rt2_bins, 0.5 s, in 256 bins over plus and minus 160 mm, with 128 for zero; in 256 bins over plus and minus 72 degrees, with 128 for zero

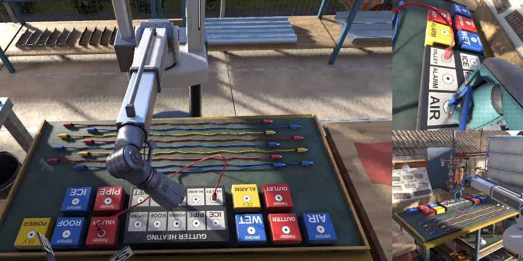R 757 62 80, -23 6 -97, 51 86 -7, 0, tips 16 40 121, 16 64 122, 7 32 69, -8 28 63, -18 31 56. Base. Camera 1146 102 849, -64 4 -77, 6 100 0

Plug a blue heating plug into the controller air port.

0 125 127 121 134 122 127 255 132 145 115 132 109 118 128 128 128 128 129 129 128 128 129 128 128 128
